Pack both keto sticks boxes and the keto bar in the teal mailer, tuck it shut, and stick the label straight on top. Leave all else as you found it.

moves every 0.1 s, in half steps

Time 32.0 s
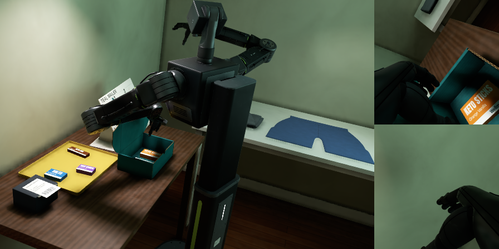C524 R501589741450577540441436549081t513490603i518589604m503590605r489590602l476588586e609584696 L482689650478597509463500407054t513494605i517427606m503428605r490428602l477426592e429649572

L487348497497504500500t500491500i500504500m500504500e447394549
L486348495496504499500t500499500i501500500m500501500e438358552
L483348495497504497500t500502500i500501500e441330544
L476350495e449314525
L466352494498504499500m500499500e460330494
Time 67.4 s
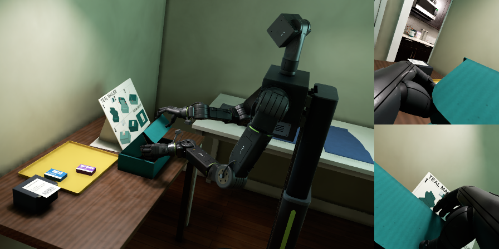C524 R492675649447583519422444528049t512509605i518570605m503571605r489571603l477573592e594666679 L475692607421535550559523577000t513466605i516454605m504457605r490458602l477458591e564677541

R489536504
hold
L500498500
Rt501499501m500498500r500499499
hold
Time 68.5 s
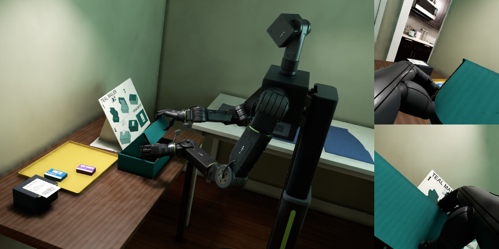C524 R491679649447583519422444527050t512509604i517571605m503572605r489572602l477570591e594667678 L475692607421535550559523577003t512469605i516453605m504456605r490457602l477457591e564677541

Rt501514499i500493500 Lt500502500i500497500m500497500r500496500l500496500
Rt501510500 Lt501508499i500492500m500491500r500490500l499488500
Rt501505500i500496500 Lt502509499i501494500
Rt501503500i500497500m500498500 Lt502508499m500494500r500493501
Rt501501500 Lt503507500i501499500l500496500
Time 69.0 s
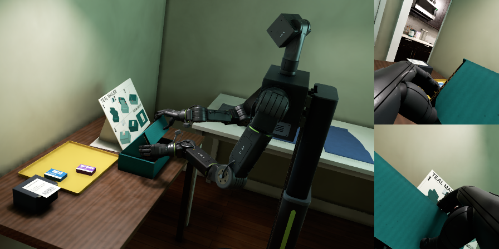C524 R491679649447583519422444527046t512513605i517570605m503571605r489571602l476570591e594667678 L475692607421535551560523577018t511476603i517446605m504446605r490446602l476445591e564677541

Rt501500500i500498500 L515500495
L537504479t503504501
R507510501502500507500t501499500 L557506465t503502501m500499500
R514524502506498521500i500499500m501499500 L569508454497500500500t503500501e543506442
R523538498511498533500l500499500e547520498 L565498448493502502500t500497500
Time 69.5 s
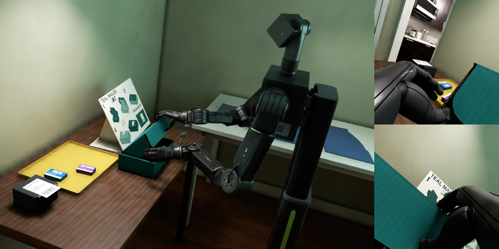C524 R491680649444581519424441526047t513511605i517570605m503570605r489570602l477569592e596667678 L481693603421536551560523577022t514480604i517446605m504445605r490445602l477443591e569678536

R530548497513498540500 L550482443483506504500t499496500
R532554494516498543500t499500500 L533466438473510506500t498497500
R533560492514498544500l500499500 L521454433464514508500
R533564489516498543500 L514444432460516510500
R532568488514498542500t499500500 L512440431457518510500
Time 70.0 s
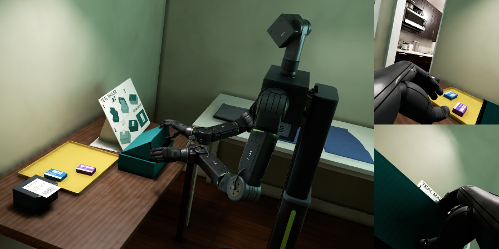C524 R496690648424560526443420519048t514510605i517570605m504570605r489570602l477569591e605672675 L489687591423542549563538567018t513476604i517446605m504445605r490445602l477443591e572675519

R526558488511498533500l500498500 L509450444464514508500
L506466463476510506500
R510518495
hold
R503502500
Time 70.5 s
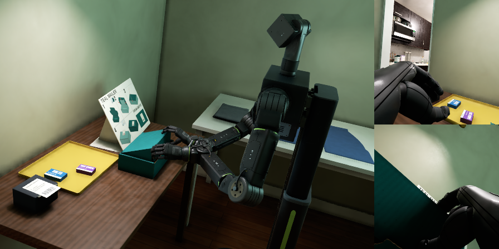C524 R499696647417548527455412515048t513509604i517570605m504570605r489570602l476568591e606674672 L490681583425547547566550556018t513476604i517446605m504445605r490445602l477443591e571670508

hold
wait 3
L501502498
L500502497
hold
hold
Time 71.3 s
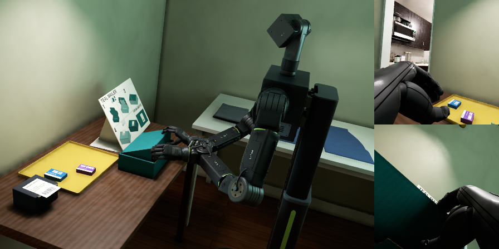C524 R499697647417548527455412515048t513509604i517570605m504570605r489570602l476568591e606674672 L489681583425547547566550556018t513476604i517446605m504445605r490445602l477443591e571670508

hold
hold
R508502499496500489500t500501500i501500500m499500500l500499501
R514504499493500475500t500498500i500502500m500502500r500502501l501501501 L503498500
R518504497488500465500t500496500i500504500m500503500r500504501l500507500
R520506496486498461500t500495500m500503500r500504500l500508499
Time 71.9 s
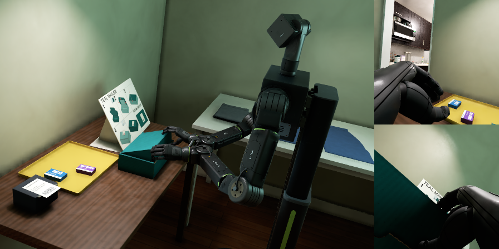C524 R501698647423559525444419519055t513507605i518574605m504574605r489574602l477573592e609674672 L489681583425547547566550556018t513476604i517446605m504445605r490445602l477443591e571670508

R521508494486498458500i500502500m500502500l500505499
R519512493486498458500r500501500l500502500
R518518495486500458500i500499500
R518528492487500460500i500498500m500498500e491494511
R517538493489500464500i500497500r500499500
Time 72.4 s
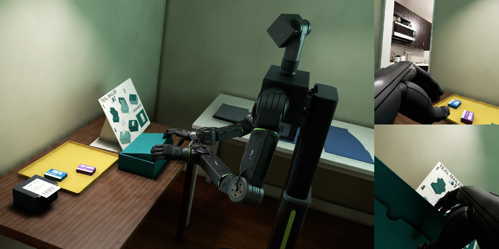C524 R504701646441578519426438524061t513504604i518577605m504577605r489576602l477577591e611674674 L489681583425547547566550556018t513476604i517446605m504445605r490445602l477443591e571670508

R515546495491498471500m499496500
R511542496494498479500i500496500
R508536497m500496499
Rm500496499
R504512498
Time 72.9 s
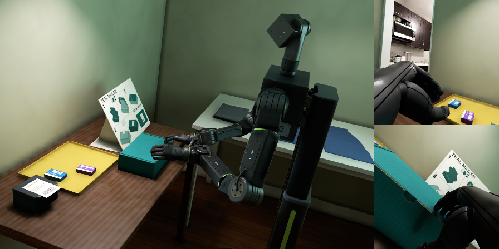C524 R507709645452586516418450526058t513504604i518574605m503575605r489575602l477576591e610673674 L489681583425547547566550556018t513476604i517446605m504445605r490445602l477443591e571670508

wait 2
Rm501497500
hold
R505496504498500499500m501497501
R515472519498490493500i500499501
R532444536499478486500m500497501
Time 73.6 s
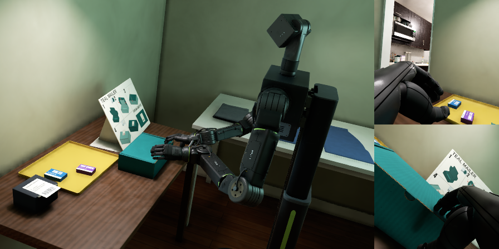C524 R507709645453587515417451525057t513504604i518573605m504573605r489575602l477576591e610673675 L489681583425547547566550556018t513476604i517446605m504445605r490445602l477443591e571670508

R544420549500468482500i500501500m500499500
R550410555501464477500m500502500e518414628
R552404556501462477500
R552404556503460476500
R552404556501460474500
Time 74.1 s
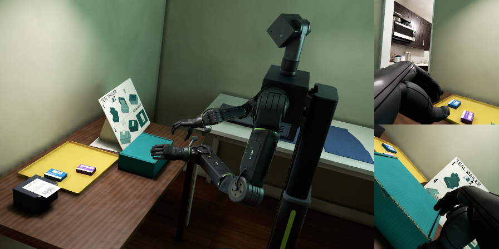C524 R515695654462592507408462507058t513504604i518574605m504574606r489575602l477576591e614658698 L489681583425547547566550556018t513476604i517446605m504445605r490445602l477443591e571670508

R552404556501460474500
R553402557500460476500
R552406553500462479500
R538430539499474483500
R521456521
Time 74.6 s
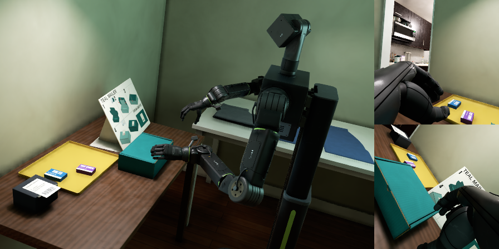C524 R526676666477597499404478481058t513504604i518574605m504574606r489575602l477576591e619634714 L490681583425546547566550556018t513476604i517446605m504445605r490445602l477443591e571670508

R509480508
hold
R503496500500498500500
hold
hold
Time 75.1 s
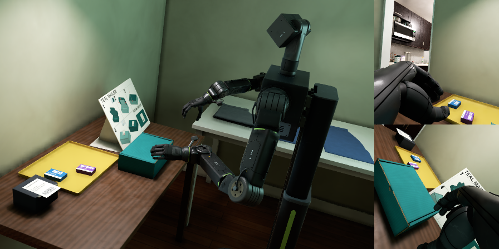C524 R527674667480598498405480478058t513504604i518574605m504574606r489575602l477576591e620631716 L489681583425547547566550556018t513476604i517446605m504445605r490445602l477443591e571670508

hold
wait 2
R500500497
R500500494
hold
hold
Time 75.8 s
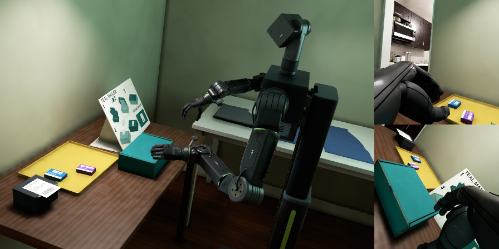C524 R527674666479598498405480478058t513504604i518574605m504574606r489575602l477576591e620631716 L489681583425547547566550556018t513476604i517446605m504445605r490445602l477443591e571670508

hold
hold
B503501500
B512503500
B525507499
B537511499
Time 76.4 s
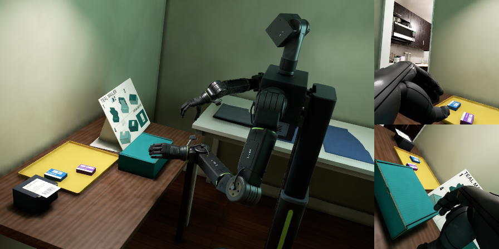C524 R525673667479598498405479478058t513504604i518574605m504574606r489575602l477576591e615631716 L487680583425546547566551556018t513476604i517446605m504445605r490445602l477443591e566670509

B546513498
B551514498
B551514499
B548514499
B541512499
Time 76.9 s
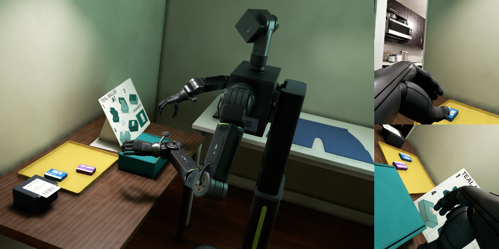C524 R495674669480598498404480478058t513504604i518574605m504574606r489575602l477576591e588631718 L457681586425547547567550555018t513476604i517446605m504445605r490445602l477443591e538670510

B531509499
B519505499
hold
hold
hold
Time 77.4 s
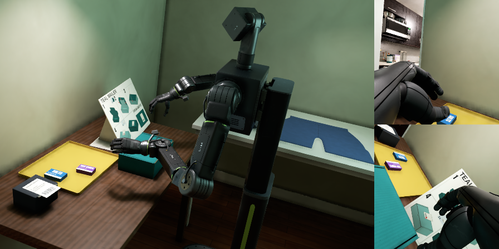C524 R486674670479598498404480479058t513504604i518574605m504574606r489575602l477576591e580631718 L448681587425547548567550555018t513476604i517446605m504445605r490445602l477443591e529670511

hold
hold
hold
hold
hold
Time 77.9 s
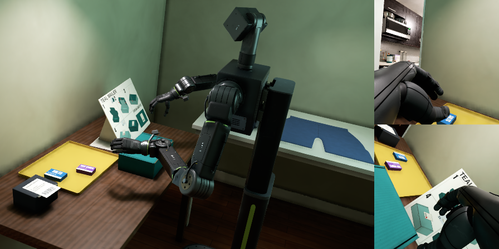C524 R486674670480598498404480479058t513504604i518574605m504574606r489575602l477576591e579631718 L448681587425547548567550555018t513476604i517446605m504445605r490445602l477443591e529670511

R504498498
R501506498e498508499 L501506498e499508502
R498522499e498524499 L500522500e499522502
R501540498e498540499 L500540500e499538502
R501556498e500554500 L501558498e502550501
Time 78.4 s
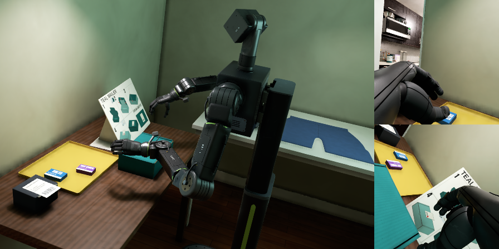C524 R486677670480598498404480479058t513504604i518574605m504574606r489575602l477576591e579634718 L448684587425547548567550555018t513476604i517446605m504445605r490445602l477443591e529672511

R501562498e500558500 L501562498e502556501
R501562498e498560499 L501562498e502558501
R501558498e500558500 L501558498e502558501
R503552497e500556500 L501552498e500556500
R503538497e499548502 L501538498e497550497
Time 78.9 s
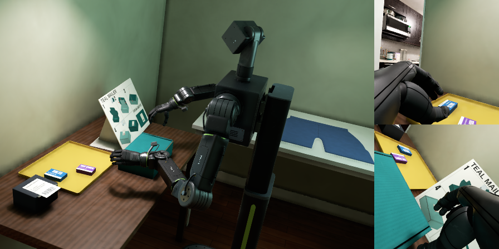C524 R486688670479598498404480479058t513504604i518574605m504574606r489575602l477576591e579645718 L448696587425547548567550555018t513476604i517446605m504445605r490445602l477443591e529683512

hold
hold
hold
hold
hold
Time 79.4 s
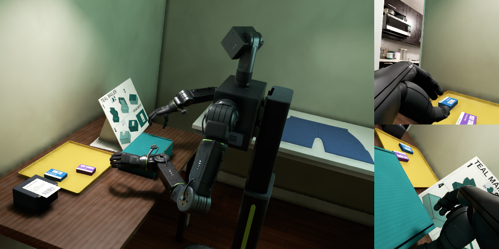C524 R486691670479598498404480479058t513504604i518574605m504574606r489575602l477576591e579649718 L448698587425547548567550555018t513476604i517446605m504445605r490445602l477443591e529687511

L463474497487502491500t500505500i500494500m500495500r500494500l500494500
L425446495475506483500
R500500500 L393426483466512478500e398454485
R500500500 L380424470463518481500e390432468
L383436445465526488500e405410441
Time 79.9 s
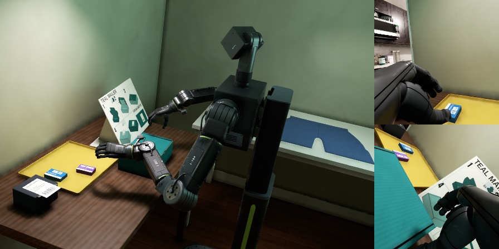C524 R486691670480598498404480479058t513504604i518574605m504574606r489575602l477576591e579649718 L434690585432560543574551544028t512481604i517440605m504440605r490440603l477438591e516682510

L387452422467532498500e430398422
L397474399471536506500
L406492383473538513500
L415512375474536517500
L428530373475534523500
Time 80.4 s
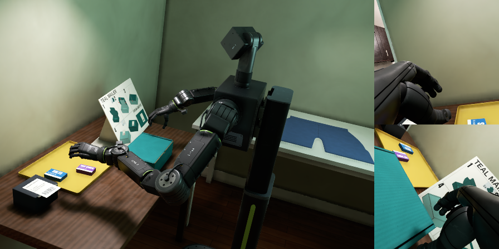C524 R486691670479598498404480479058t513504604i518574605m504574606r489575602l477576591e580649718 L412686565440567545578562512029t512481604i517440605m504440605r490439603l477438591e508665495

L445548375473528527500
L463562375471522530500
L485578375467514532500
L503594375464506532500
L522606381464500532500
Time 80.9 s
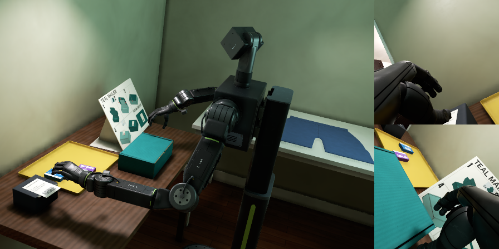C524 R486691670480598498404480479058t513504604i518574605m504574606r489575602l477576591e580649718 L404697541432561540562578488029t512481604i517440605m504440605r490439603l477438591e519680504

L533606396468496533500
L529578430478496526500
hold
hold
hold
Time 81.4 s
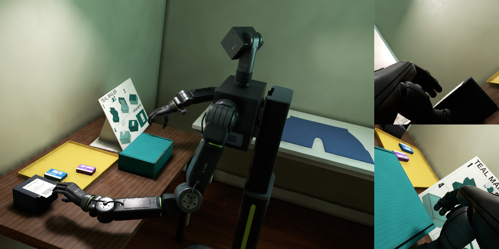C524 R486691670480598498404480479058t513504604i518574605m504574606r489575602l477576591e579649718 L408709530423556532552583479029t512481604i517440605m504440605r490439603l477438591e524691521

hold
hold
R503498500501488493500t500503500i500497500m500497500r500497500l500496501 L482498508
R502498501502476486500t500504500i500498500m500499500r500496500 L463498518t500497500i500502500m500502500r500504500l500504500
R500498503502468480500t500509500i500496500m500498499 L449498522t500495500i500504500m500504500r500506500l500506500
R499498502501464477500t500501500i500499500 L449498522t500495500r500506500
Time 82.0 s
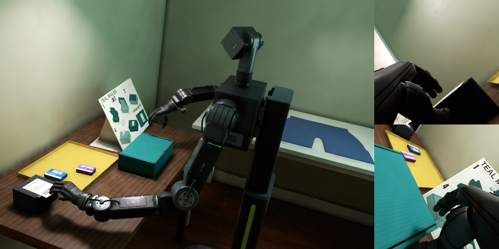C524 R486691670486599498406485470052t513508605i518572605m504573605r489572602l477573592e578647719 L404709532423556532552583479025t513479604i517442605m504442605r490443603l477441591e519690523

R499496502500462476500t500504500i500497500m500497500 L466498515t500496500i500504500m500504500r500506500l500505500
R500496500500462476500t500498500i500499500m500499500 L482496508t500496500i500504500m500504500r500506500l500505500
R503496500500462476500 Lt500496500i500504500m500504500r500506500l500505500
R503496500500462476500i500501500 Lt500496500i500504500m500504500r500506500l500504500
R501496498501462477500 Lt500496500i500504500m500504500r500506499l500504500
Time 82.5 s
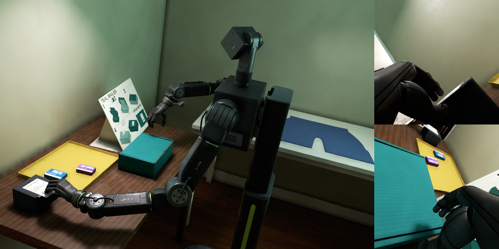C524 R487691670503600497415501447049t513509605i518570605m504571605r489571602l477572592e571645719 L399709534423556532552583479012t513472604i517448605m504448605r490452603l477448591e515689525

R500496500500464479500 Lt500496500i500504500m500504500r500506499l500504500
R501496498500472484500 Lt500496500i500504500m500504500l500504500
Lt500496500i500505500m500504500r500502500l500504500
Lt499500500i500505500m500504500r500499500l500504500
Li500505500m500504500
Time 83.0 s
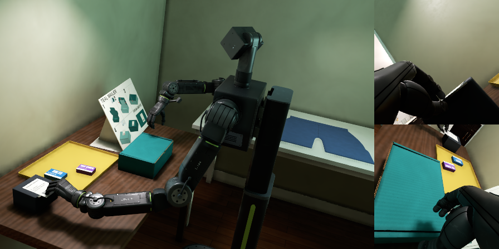C524 R487691670513599498426508433050t513508605i518571605m504571605r489571602l477572592e565646718 L399709534423556531552583479003t513469605i517453605m504454605r490457602l476454591e515689525

Lt500496499i500501500m499500500r500501500l500503500
Lt501490497i500502498m500500499r500501500
Lt502485496i500503498m500501499
Lt502486495i500506497m500503498r500502499
R500500500 L501494498t501489496m500504498
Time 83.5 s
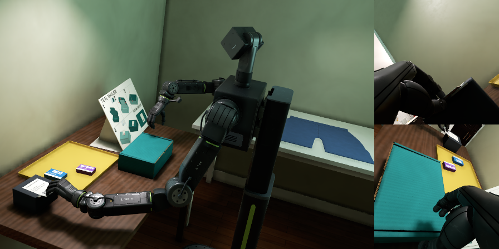C524 R487691670513599498426509433050t513508605i518571605m504571605r489571602l477572592e565646718 L399708534423556531552583479000t513465604i518454605m503453605r489455603l476457591e515689525

L501460498i500507498m500505498r501504498
L501418498t501491497
L504382501500498500500i499506498e521476425
L514366512r500501500e519460405
L534382540
